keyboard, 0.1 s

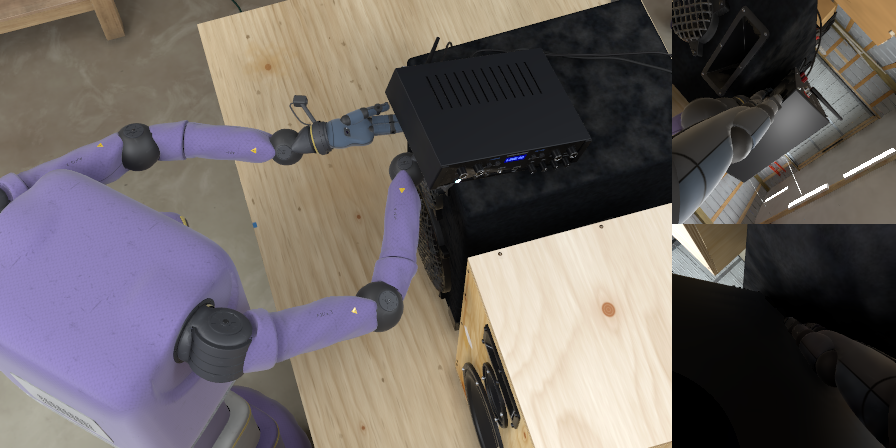R 204 1791 1102, 61 -70 36, 62 71 33, 27, tips 53 88 62, 26 130 84, 7 130 84. L -20 1725 1094, 63 -77 8, -76 -64 -10, 25, tips 51 -88 63, 26 -129 85, 7 -129 85. Camera 3275, -5 90 44, 100 6 0

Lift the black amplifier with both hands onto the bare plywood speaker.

R> r3 i1 l1 x1 thumb -2 0 0 L> x15
